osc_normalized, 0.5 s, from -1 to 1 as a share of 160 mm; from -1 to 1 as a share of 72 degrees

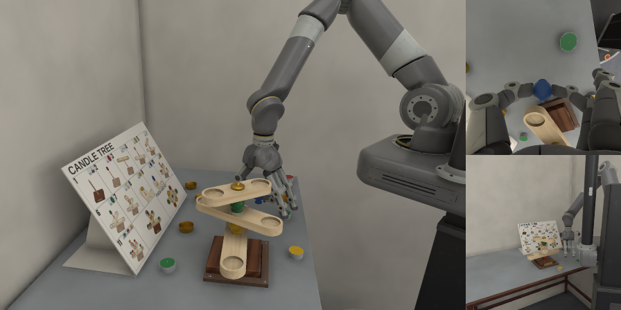R 393 253 84, 0 0 -100, -98 -19 0, 27, tips 0 -28 157, 30 100 174, 0 22 160, -30 99 175. Base. Camera -168 933 544, 66 -66 -34, -70 -71 3

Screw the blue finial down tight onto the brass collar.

[-0.164, 0.354, 0.630, 0.001, 0.000, 0.137, 0.85, 0.000, -0.013, 0.007, 0.000, -0.010, 0.004, 0.000, 0.014, 0.011, 0.000, -0.027, 0.006, 0.000, 0.000, 0.000]
